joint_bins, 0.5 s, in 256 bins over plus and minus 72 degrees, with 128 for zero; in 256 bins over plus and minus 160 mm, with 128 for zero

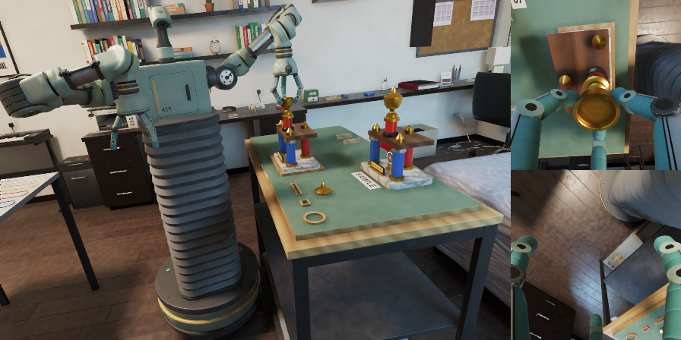R joints 96 38 -74 130 -119 127 140, 355 -147 233, 0 0 -100, 0 100 0, 142, tips 0 -82 147, 71 41 147, -71 41 147. L joints 3 123 4 129 -85 89 -68, 302 386 279, 0 0 -100, 23 -97 0, 46, tips 0 30 147, 23 -18 146, -31 -12 147. Torso joints 385. Base. Camera 1348 -89 463, -89 27 -37, 33 94 -10

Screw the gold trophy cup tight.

128 128 128 128 128 128 128 255 128 128 128 128 128 128 128 128 128 128 128 128 128 128 128 127 55 128 131 129 132 127 129 124 125 129 128 128 128 128
